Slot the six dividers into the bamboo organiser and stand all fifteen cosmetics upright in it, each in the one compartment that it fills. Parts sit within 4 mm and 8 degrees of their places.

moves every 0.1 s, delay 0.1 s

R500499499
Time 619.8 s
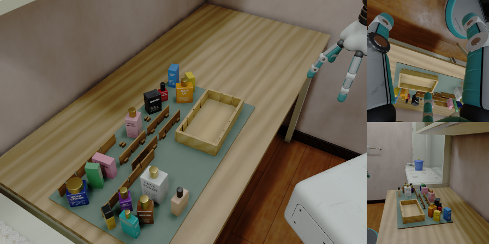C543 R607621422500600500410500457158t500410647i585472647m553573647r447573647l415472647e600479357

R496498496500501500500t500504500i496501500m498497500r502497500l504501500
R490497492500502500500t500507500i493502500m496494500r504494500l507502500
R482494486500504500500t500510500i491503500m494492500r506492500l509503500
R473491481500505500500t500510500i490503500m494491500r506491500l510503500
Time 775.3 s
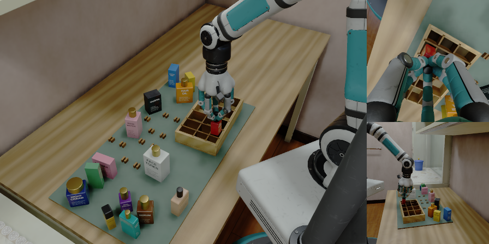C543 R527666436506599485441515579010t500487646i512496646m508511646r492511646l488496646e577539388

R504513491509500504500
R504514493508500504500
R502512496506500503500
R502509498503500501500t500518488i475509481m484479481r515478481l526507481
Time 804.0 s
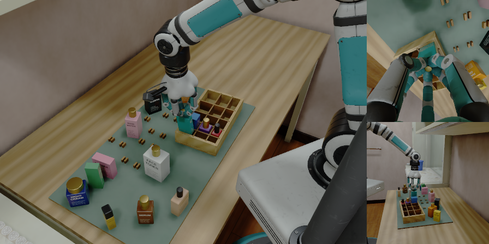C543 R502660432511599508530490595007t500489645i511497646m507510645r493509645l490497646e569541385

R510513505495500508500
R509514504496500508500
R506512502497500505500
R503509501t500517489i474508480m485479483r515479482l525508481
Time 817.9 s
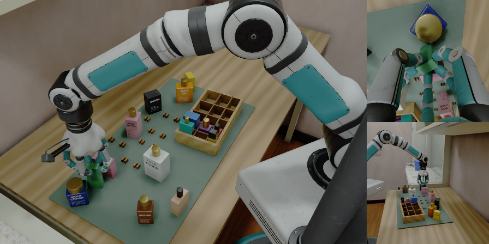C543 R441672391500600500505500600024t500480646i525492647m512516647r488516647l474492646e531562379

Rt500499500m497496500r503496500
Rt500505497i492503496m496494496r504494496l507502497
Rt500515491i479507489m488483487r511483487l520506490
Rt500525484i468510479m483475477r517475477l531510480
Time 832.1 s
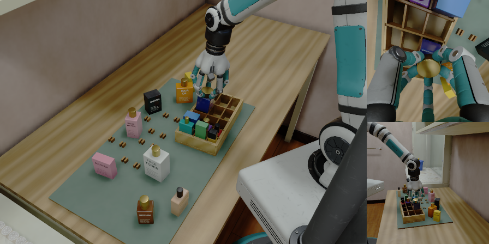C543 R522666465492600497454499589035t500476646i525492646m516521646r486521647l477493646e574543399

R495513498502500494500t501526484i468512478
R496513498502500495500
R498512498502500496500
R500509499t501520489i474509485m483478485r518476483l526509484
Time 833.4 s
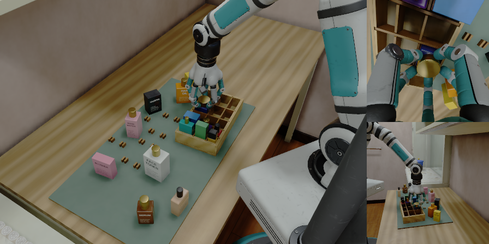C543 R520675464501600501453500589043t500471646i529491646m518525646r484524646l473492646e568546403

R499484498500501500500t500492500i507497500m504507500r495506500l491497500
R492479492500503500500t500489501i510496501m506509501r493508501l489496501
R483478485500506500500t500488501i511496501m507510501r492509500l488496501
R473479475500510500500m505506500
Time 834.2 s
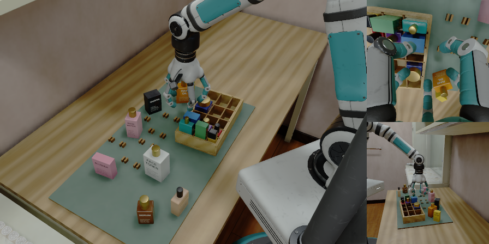C543 R502661448501600501474499597072t500456647i542486647m526536647r474535647l458487647e567543394

R458495463500515501500
R457496463500515501500
R457498463499515501500
R458500463499515501500
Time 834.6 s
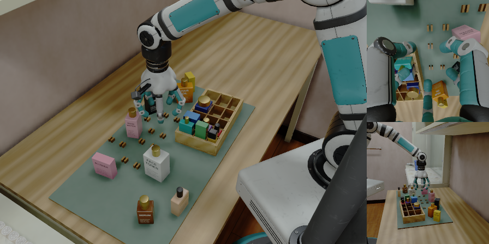C543 R485660435501600501494499600072t500456647i542486647m526536647r474536647l458487647e560545390

R458502463500515501500
R458503463500515501500
R458506464500515501500
R459509465499515501500
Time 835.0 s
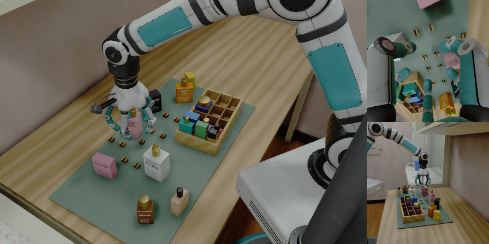C543 R464661417501600501519499598072t500456647i542486647m526536647r474536647l458487647e550549387

R461512466499514501500
R468515471500512501500
R476516478500509501500
R486515488500505501500
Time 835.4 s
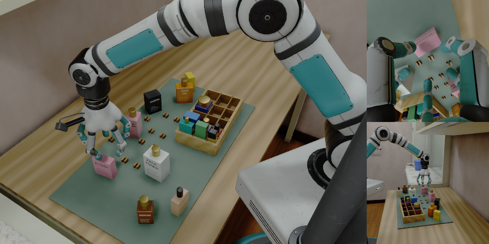C543 R450666405501600500536499593072t500456647i542486647m526536647r474536647l458487647e538557384

R494512494500502501500
R500506498
R501501499
hold
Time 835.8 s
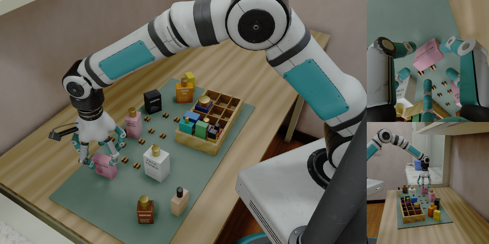C543 R446672402501600500540499591072t500456647i542486647m526536647r474536647l458487647e534561383

hold
R501506500
R501512500t500502500i498501500m499499500r501498500l502500500
R502514500t500505500i495502500m497496500r503496500l505501500
R502511500t500505500r503496500
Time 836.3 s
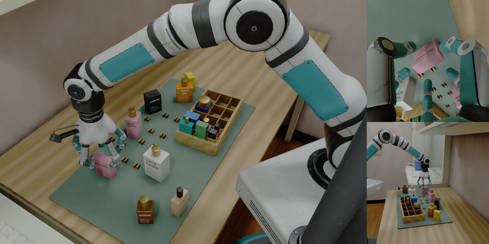C543 R445675402500600500540500592072t500456647i542486647m526536647r474535647l458487647e533562383

R502507500t500505500i495502500m497496500r503496500l505502500
Rt500505500i495502500m497496500r503496500l505502500
R501499499t500505500i494501500m497496500r503496500l502501500
Rt500505500i499500500m497496500r503496500l500500499
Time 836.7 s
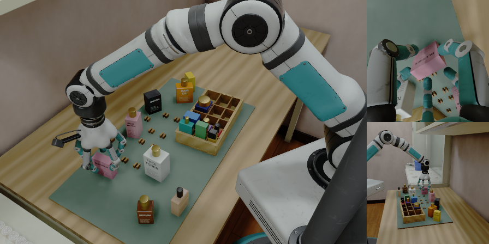C543 R446678402500600500540500592060t500462647i537488647m523531647r478531647l463488647e532563384

Rt500505500m497496500r503496500l500500499
Rt500505500m497496500r503496500
Rt500505500m497496500r503496500
Rt500505500m497496500r503496500l500499500
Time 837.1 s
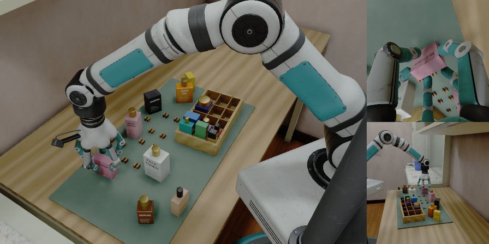C543 R446678402500600500540500592049t500468647i537489647m519527647r481526647l462488647e531563383

Rt500505500m497496500r503496500
Rt500505500m497496500r503496500
Rt500505500m497496500r503496500
Rt500505500m497496500r503495500
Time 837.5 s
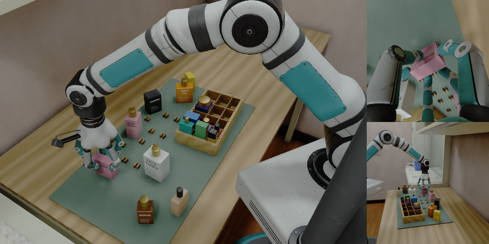C543 R446678402500600500540500592037t500474647i537489647m516522647r484522647l462488647e531563383

Rt500505500m497496500r503495500
Rt500505500m497496500r504495499
Rm497495500r501499499
Rt500506497i490503497m495493496r506493496l508503498
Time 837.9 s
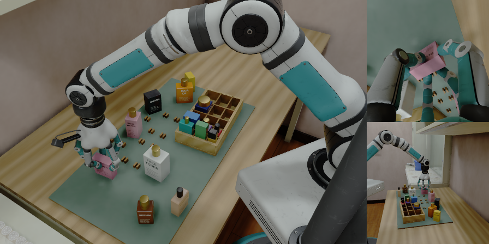C543 R446678402500600500540500592028t500479647i537488647m513519647r487518648l462487647e531563383

Rt500515491i476508490m488482487r513481487l522508492
Rt500524484i465511481m481473476r519472477l534511483
Rt500525482i464511479m482472475r518471475l536511480
Rt500525483m486473478r515472477l535510481
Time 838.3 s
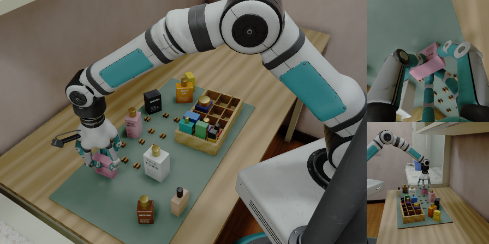C543 R446678402500600500540500592021t500481646i535489646m509516645r491516645l464489646e531563383

R501497500m490474481r512472479
R501490500t500524484r511472479
R502481500m491473481
R506470503500498501500r510471479
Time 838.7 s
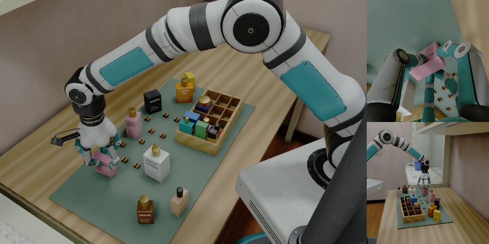C543 R446677402500600500540500592019t500481646i534490646m506516644r493516644l464489646e532562383

R513463507500495501500i464510480m492473481l535510481
R524461514500491501500m493472482r509471480
R533464521500486500500
R539469525500483500500m494472482r508471480
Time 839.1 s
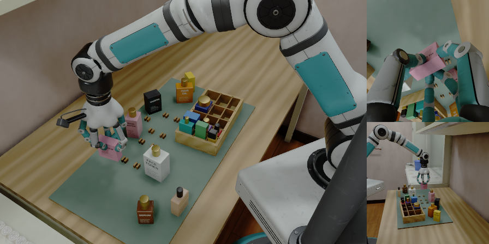C543 R453661406499600500531500595019t500481646i534489646m507516644r493516644l464489646e541555383

R542474527500482501500
R545479528500482501500i464511480m495472483r507470481
R546482529500481500500
R546485529501480500500t500525483m496472483r505470481l536511480
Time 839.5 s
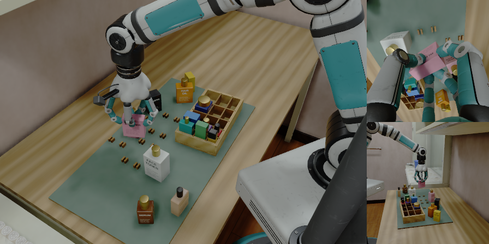C543 R470651418497600500505501600019t500481646i534489646m507516644r493515645l464489646e556545384

R547487530501480501500
R548489530501480501500i464511479m497472483
R548491530501480500500
R547493530501480500500i464512479m498472484r503470481
